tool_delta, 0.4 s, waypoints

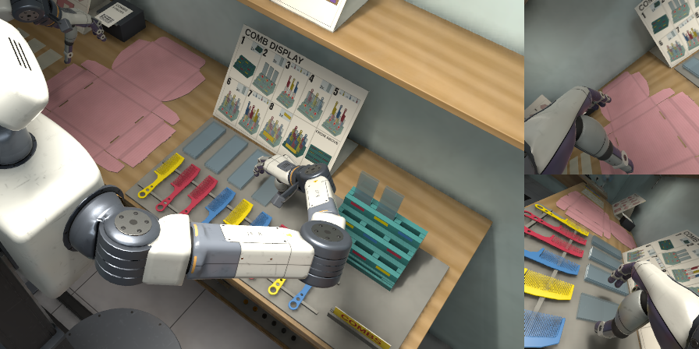R 70 1199 834, -17 97 18, -60 -25 76, 69, tips 14 5 124, 24 89 125, 6 89 125, -10 40 66, -22 40 59. L -425 978 1103, 0 100 0, -61 0 -79, 96, tips 15 12 123, 21 -106 124, 4 -106 125, -13 -107 122, -28 -104 102. Camera 1272, 4 81 58, 100 -4 0

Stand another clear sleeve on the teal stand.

R494506528526500474501t500499500i500500500r500500500l500500499 L500500500500500500500
